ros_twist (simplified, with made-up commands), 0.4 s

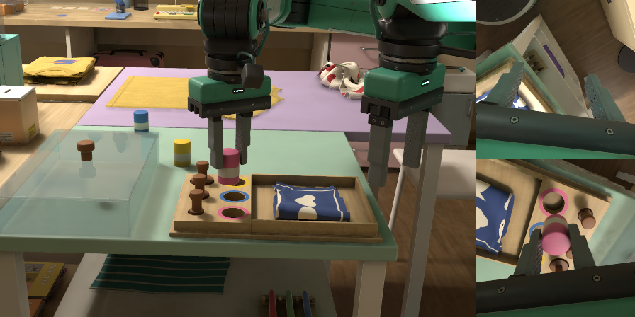R 576 -42 108, 0 -1 -100, 91 42 -1, 31. L 388 129 160, 0 0 -100, 73 68 0, 74. Base. Camera 640 801 424, -9 -93 -35, -100 8 2

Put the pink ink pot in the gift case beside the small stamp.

right_twist: {linear: {x: -0.012, y: 0.025, z: -0.069}, angular: {x: 0.00, y: 0.00, z: 0.00}}
right_gripper: {position: 0.021}
left_twist: {linear: {x: 0.000, y: 0.000, z: 0.000}, angular: {x: 0.00, y: 0.00, z: 0.00}}
left_gripper: {position: 0.074}
cmd_vel: {linear: {x: 0.000, y: 0.000}, angular: {z: 0.000}}
